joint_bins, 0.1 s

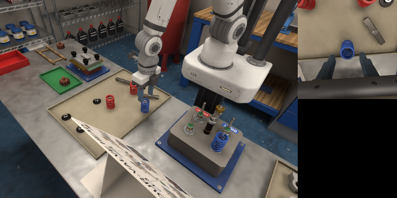R joints 19 28 132 1 20 71, 421 -121 93, 0 1 -100, -100 1 0, 50. Torso joints 544. Base. Camera 841 207 570, -59 -44 -68, -64 77 6

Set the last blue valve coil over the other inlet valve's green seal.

128 132 128 128 124 128 116 128 128 128 128
